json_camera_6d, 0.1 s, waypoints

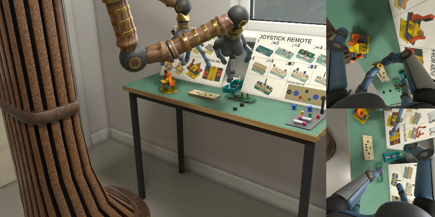R 271 -206 1635, -2 48 88, 99 -8 7, 75, tips 0 0 179, 95 1 179, 0 95 179, -94 0 179. L 112 -225 1889, 6 92 38, 31 -38 87, 14, tips 0 16 162, 120 0 175, 0 -18 162, -120 0 176. Base. Camera 629, -6 -93 -37
{"right": {"position": [0.271, -0.206, 1.635], "rotation": [-0.106, -0.873, 0.475, 0.994, -0.084, 0.068], "gripper": 0.075, "thumb": [0.000, 0.000, 0.179], "index": [0.095, 0.001, 0.179], "middle": [0.000, 0.095, 0.179], "ring": [-0.094, 0.000, 0.179]}, "left": {"position": [0.112, -0.225, 1.889], "rotation": [-0.947, -0.064, 0.315, 0.315, -0.378, 0.871], "gripper": 0.014, "thumb": [0.000, 0.016, 0.162], "index": [0.120, 0.000, 0.175], "middle": [0.000, -0.018, 0.162], "ring": [-0.120, 0.000, 0.176]}, "base": [0.000, 0.000, 0.000]}

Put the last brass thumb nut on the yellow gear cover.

{"right": {"position": [0.270, -0.206, 1.635], "rotation": [-0.108, -0.873, 0.475, 0.994, -0.088, 0.065], "gripper": 0.075, "thumb": [0.000, 0.000, 0.179], "index": [0.095, 0.001, 0.179], "middle": [0.000, 0.094, 0.179], "ring": [-0.095, 0.000, 0.178]}, "left": {"position": [0.030, -0.218, 1.869], "rotation": [-0.983, 0.110, -0.150, -0.181, -0.366, 0.913], "gripper": 0.000, "thumb": [0.000, 0.012, 0.159], "index": [0.116, 0.000, 0.177], "middle": [0.000, -0.011, 0.158], "ring": [-0.118, 0.000, 0.177]}, "base": [0.000, 0.000, 0.000]}
